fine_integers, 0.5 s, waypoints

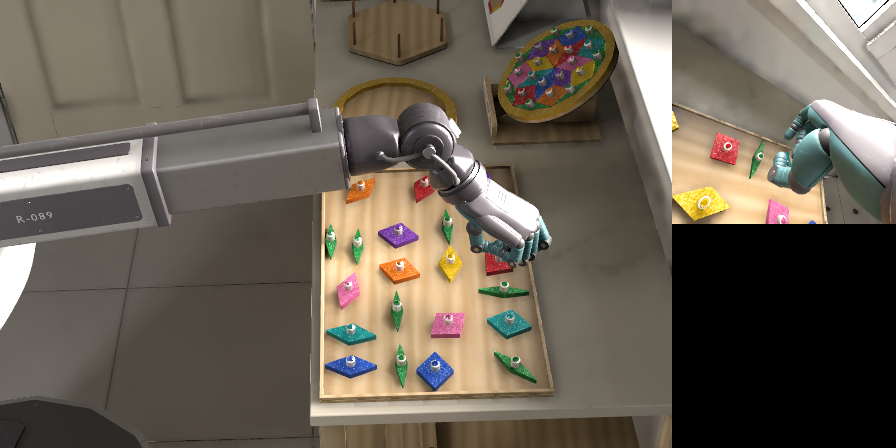R 816 211 83, 0 -1 -100, 100 -5 0, 7, tips 17 29 104, 18 66 105, 7 36 87, -9 31 78, -18 32 70. Camera 874 -870 1154, -19 70 -68, 97 22 -4
81618,21091,8330,22734,21613,-44,737,1744,2869,10443,1771,6591,10526,656,3622,8699,-893,3086,7833,-1849,3178,7032

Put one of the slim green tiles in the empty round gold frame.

82268,21814,4034,22928,21497,20,783,1747,2863,10448,1778,6650,10511,656,3622,8712,-904,3075,7812,-1782,3208,7073
